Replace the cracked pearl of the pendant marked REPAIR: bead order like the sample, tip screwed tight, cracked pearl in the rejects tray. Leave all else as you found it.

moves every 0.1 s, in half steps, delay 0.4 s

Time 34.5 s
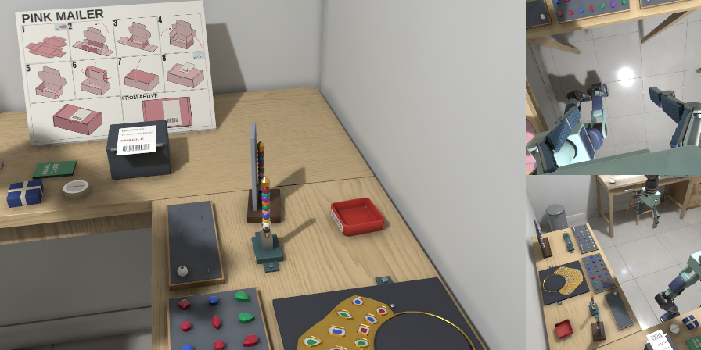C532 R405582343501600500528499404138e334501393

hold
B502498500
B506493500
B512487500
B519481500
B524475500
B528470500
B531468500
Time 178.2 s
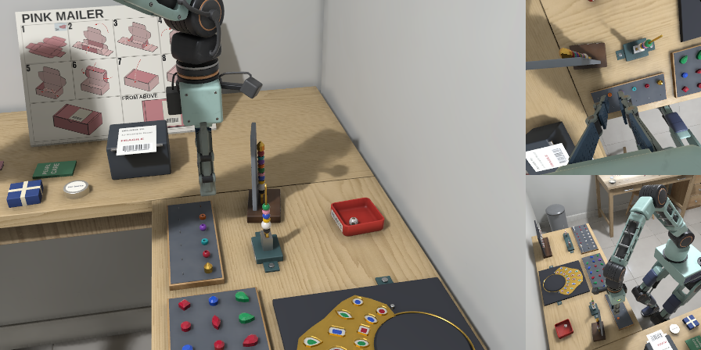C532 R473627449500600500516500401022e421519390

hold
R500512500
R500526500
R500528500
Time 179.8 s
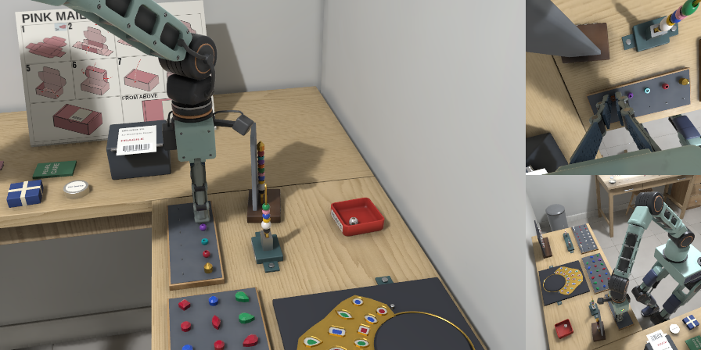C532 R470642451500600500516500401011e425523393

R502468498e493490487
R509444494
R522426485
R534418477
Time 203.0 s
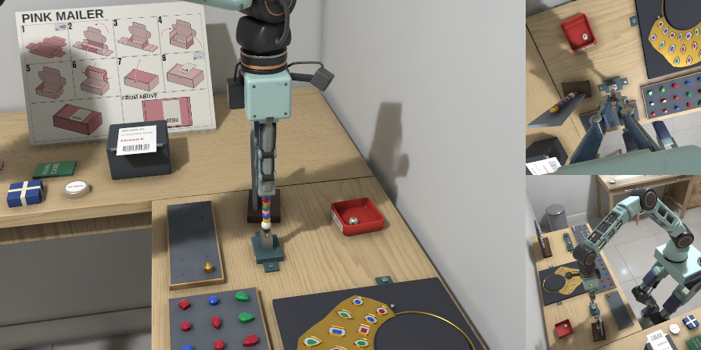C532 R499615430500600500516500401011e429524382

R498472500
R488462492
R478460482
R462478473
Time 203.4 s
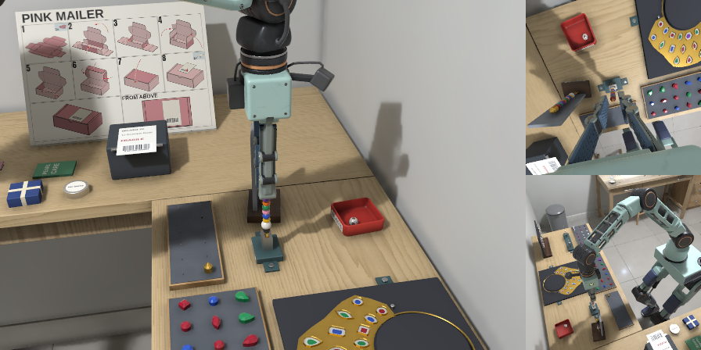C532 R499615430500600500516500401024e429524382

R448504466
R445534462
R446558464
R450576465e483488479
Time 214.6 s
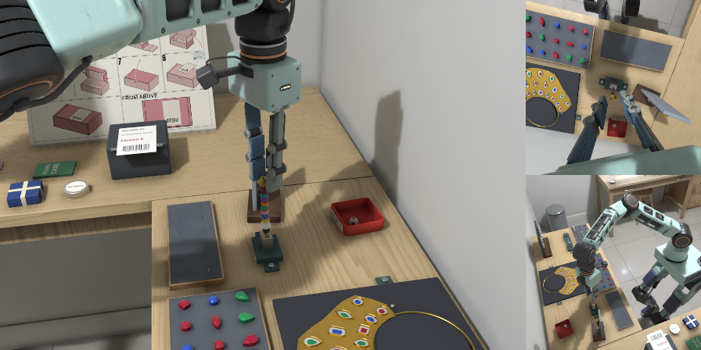C532 R499612430500600500441500580030e442541364

hold
hold
hold
R500500500500512500500
R500500500500534500500
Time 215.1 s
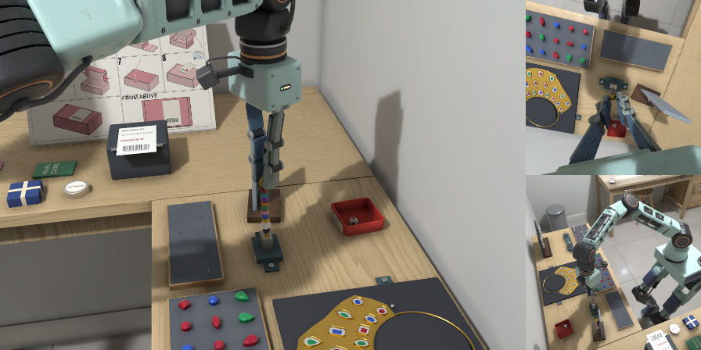C532 R499612430500600500440500580013e441541364

R500500500500560500500
R500500500500584500500
R500500500500596500500e490484510
R500500500500602500500
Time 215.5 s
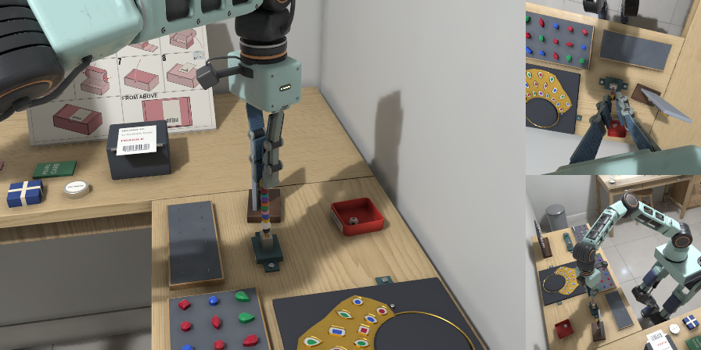C532 R499612430500600500443500582012e441541364

R500500500500604500500
R500500500500604498500
R500500500498602498500e487482515
R500502500498604500500
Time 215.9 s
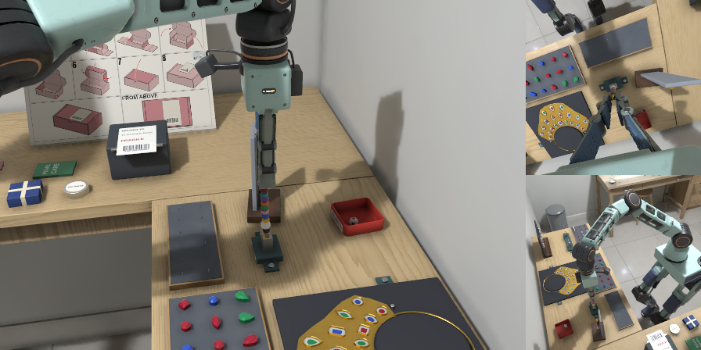C532 R499612430500600500498500600012e439537366

R500502500500604500500
R500502500500602500500
R500502500498602500500
R500502502498602500500e489488518
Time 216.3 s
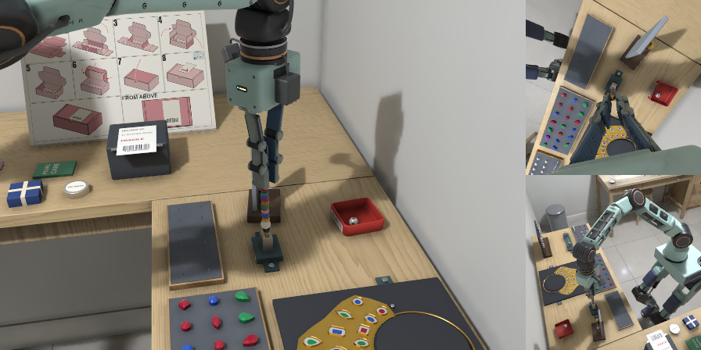C532 R499612430500600500569500572012e436533370

R500502500500604498500
R500502500500604498500
R500502500500602500500
R500502500498604500500
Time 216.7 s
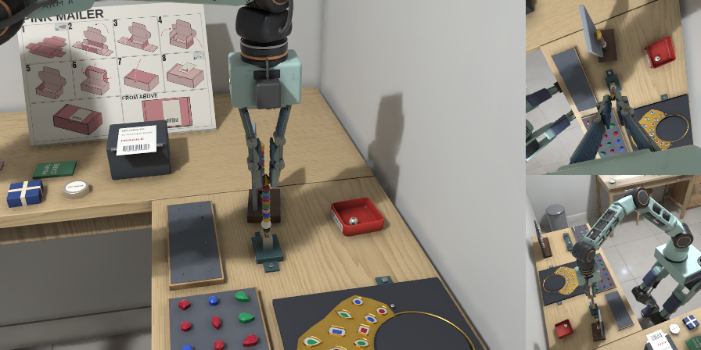C532 R499612430500600500600500502012e433529374

R500502500498606500500e491494518
R502502500500604500500
R502502498500602500500
R502502498500604498500
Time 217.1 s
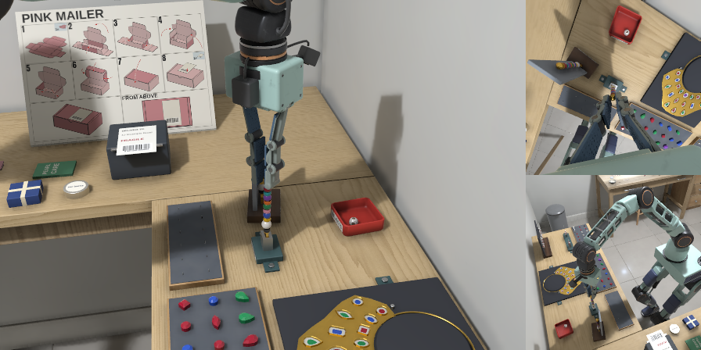C532 R499612430500600500572500431012e430525378

R502502498498604498500
R502502498498602500500
R502502500498604500500e493496516
R500502500498602498500
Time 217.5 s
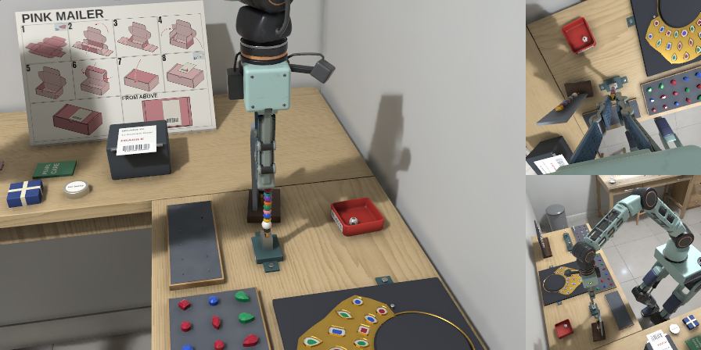C532 R499612431500600500502500400012e428524383

R500502500500602498500
R500502498500604498500
R500502498500604500500
R500502498498604500500
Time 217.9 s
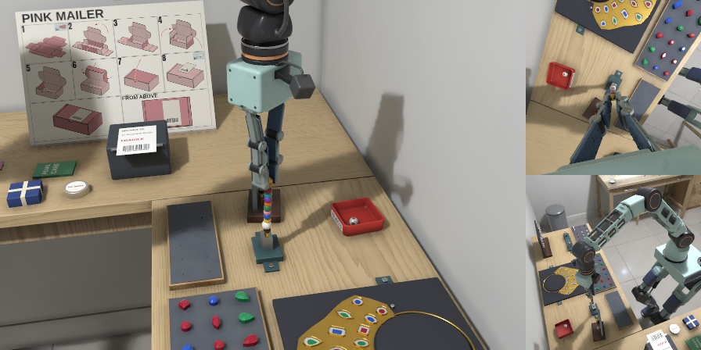C532 R499612431500600500430500429011e425522387

R500502498498602500500
R500502498498604498500e493498516
R500502498498594498500
R500502498498572500500
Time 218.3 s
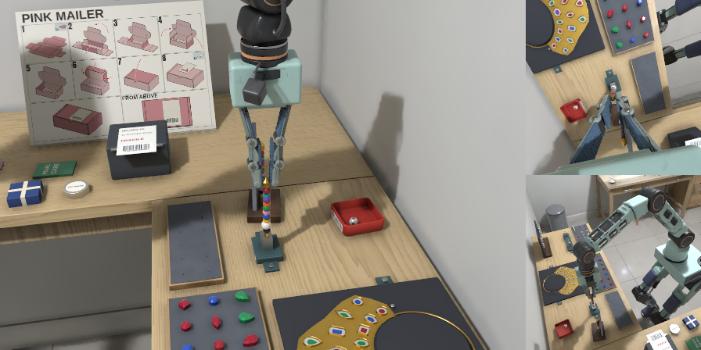C532 R499612431500600501400500498011e423521392

R500502500500544500500
hold
R500502500498504500500
hold
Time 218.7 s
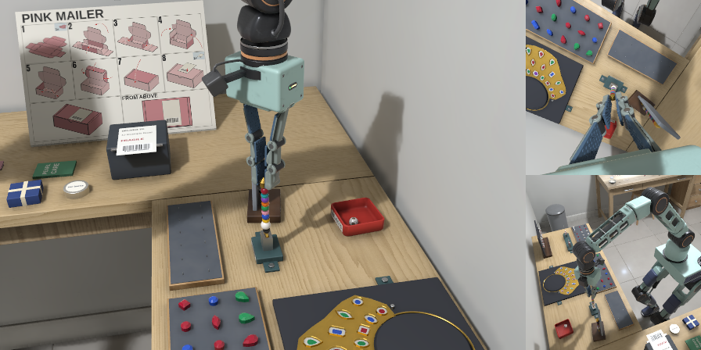C532 R499612431500600500426500567011e421520395

hold
R500502500500476500518
R500502500500452500500
R500502500500426500500
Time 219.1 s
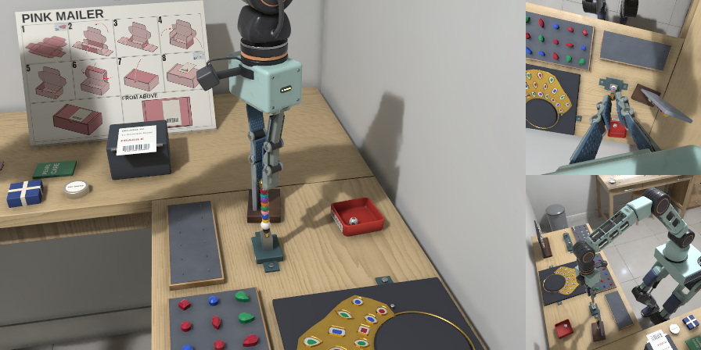C532 R499612430500600500441500581011e421520397

R500500502502406500500
R500500500502398500500
R500500500500396500500e511504475
R500500500500396502500
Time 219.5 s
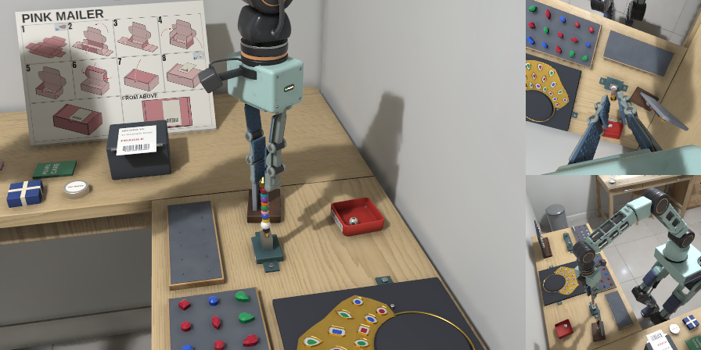C532 R499612430500600500428500570025e421520396

R500500500500396502500
R500500502502398500500
R500498500502398500500
R500500500500398500500
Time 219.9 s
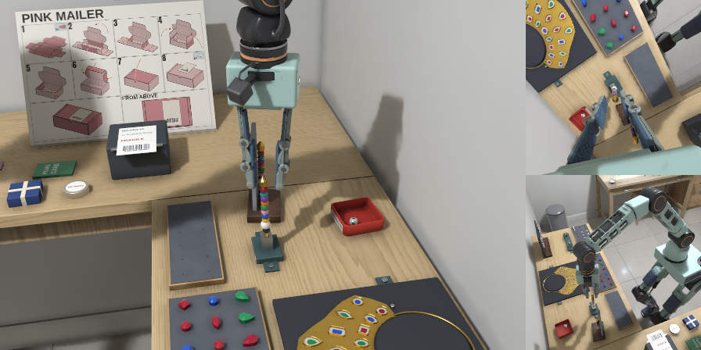C532 R499612431500600500400500503030e423521392

R500500500500396502500
R500500500500398502500e516510476
R500500500500396500500
R500500500500396500500
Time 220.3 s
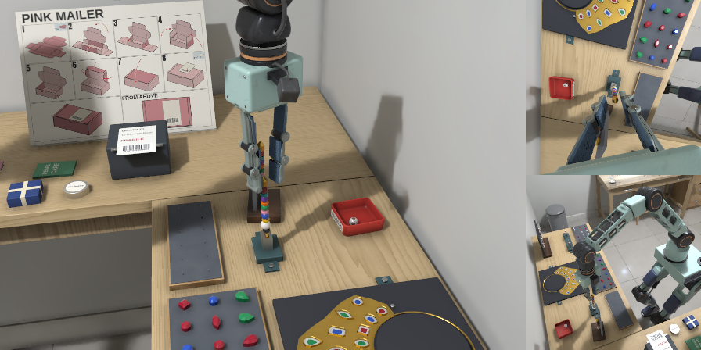C532 R499612430500600500427500431030e425521387

R500500502500396502500
R502502500500396502500
R500502500500396502500e513514475
R498500500502396500500
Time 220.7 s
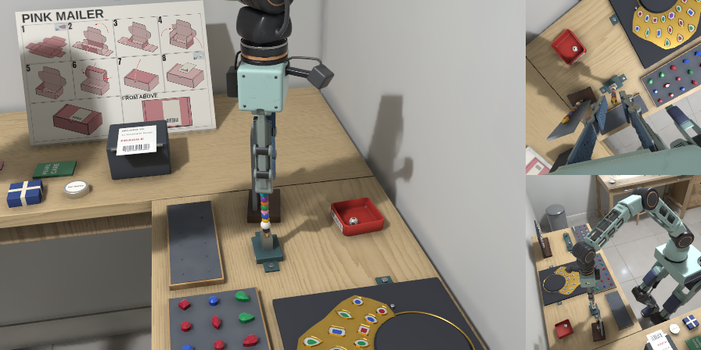C532 R499612430500600500497500400030e427523383

R500500500502398500500
R500500500500396500500
R500500502500398502500e516520480
R500500500500398502500
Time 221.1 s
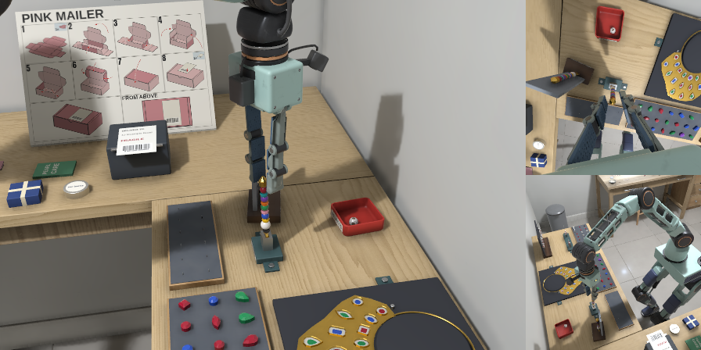C532 R499612431500600500569500428030e430526379

R500500500500396500500
R500500500500396500500
R500500500500398502500e516522480
R500500500500398502500
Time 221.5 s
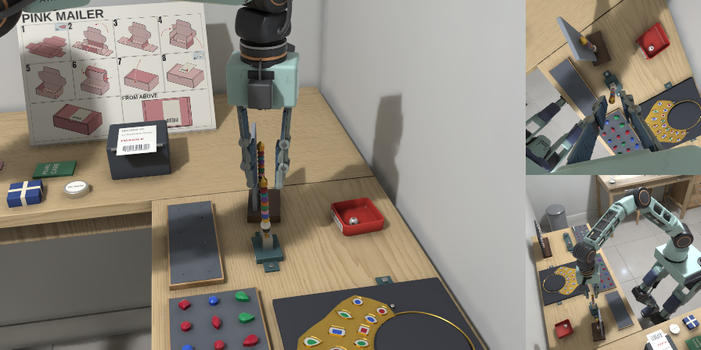C532 R499612431500600500600500497030e433529374

R500500502502398500500
R500500500502398500500
R500500500500396500500e517524482
R500500500500396500500
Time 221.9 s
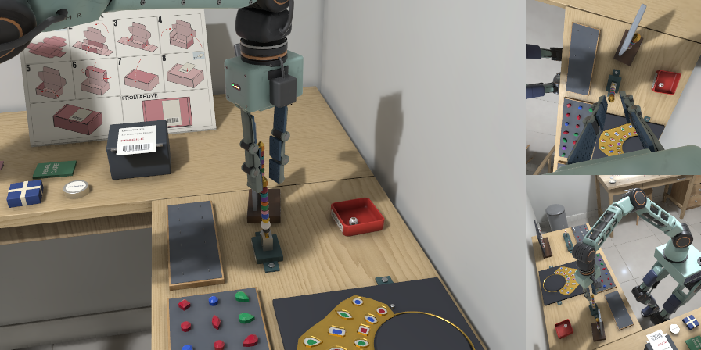C532 R499612430500600500572500569030e436533370

R500502500500400500500
R500500500500420500500
R500500500500444500500
R500500500500470500500
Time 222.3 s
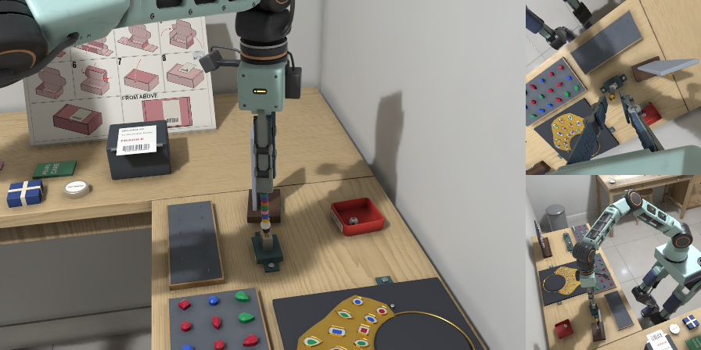C532 R499612431500600500502500600030e439537366

R500500500500490500500
hold
hold
R500500500500500500470
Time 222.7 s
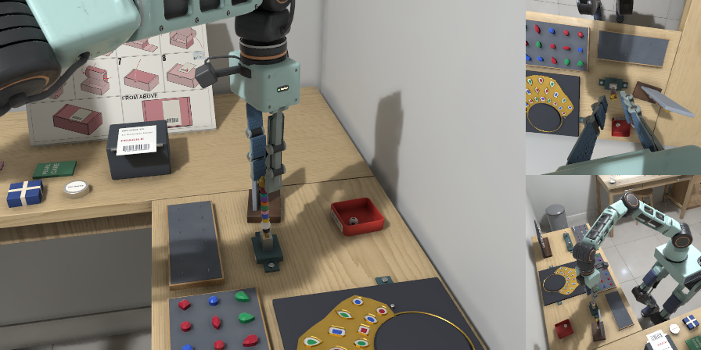C532 R499612430500600500444500583030e441540364

hold
hold
hold
hold
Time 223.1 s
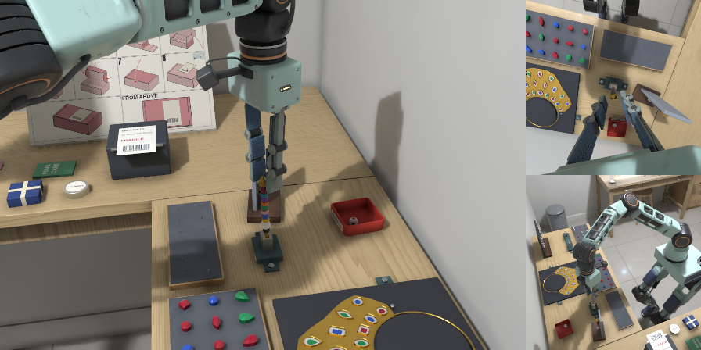C532 R499612430500600500441500580030e441541364

hold
R500500500500512500500
R500500500500534500500e501500504
R500500500500560500500
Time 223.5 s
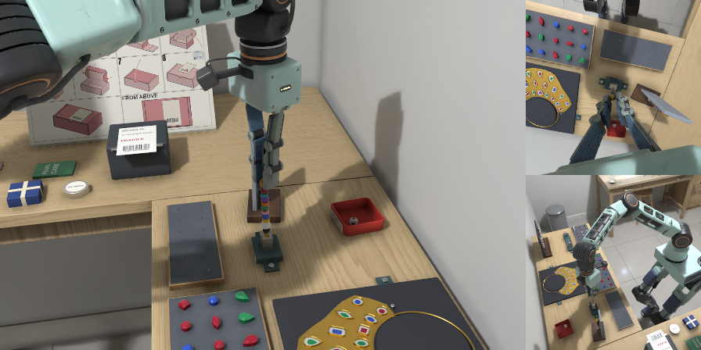C532 R499612430500600500440500580012e441541364

R500500500500584500500
R500500500500596500500
R500500500500602500500
R500500500498602500500e489482515
